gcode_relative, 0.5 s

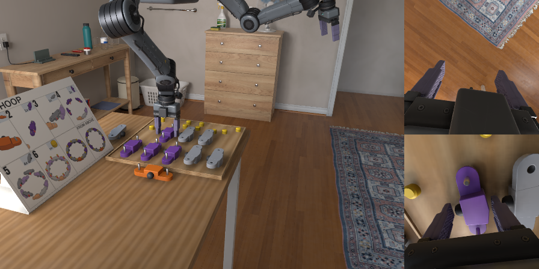R 128 -258 27, 0 -1 -100, 99 13 0, 68. L 639 354 378, 21 28 -94, 57 -81 -11, 94. Base. Camera 762 -1337 561, -37 84 -40, 91 41 2

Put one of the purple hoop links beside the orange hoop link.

T1 G91 G1 X-0.1 Y0.1 Z-0.5 A0.0 B0.0 C0.0 S28.1
